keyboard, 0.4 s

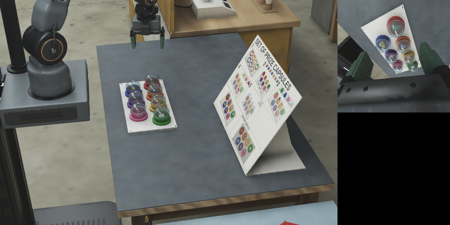R -96 905 1855, 1 100 1, 100 -1 -8, 94. Base. Camera 1084, -1 55 84, 100 2 0

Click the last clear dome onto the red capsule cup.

> a30 r5 w37 q3
